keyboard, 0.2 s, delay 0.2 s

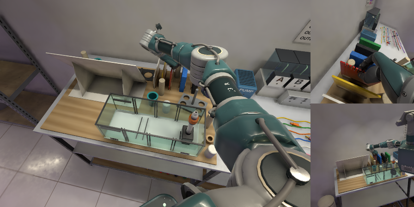R 96 559 656, 7 94 33, 98 0 -21, 0, tips 15 39 124, 23 54 125, 7 54 126, -10 41 57, -21 40 52. Base. Head -28 54. Camera 703, 0 82 58, 100 0 0

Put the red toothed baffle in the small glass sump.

> r39 s4 q5 x1 middle 0 -1 -1 little -1 2 -2
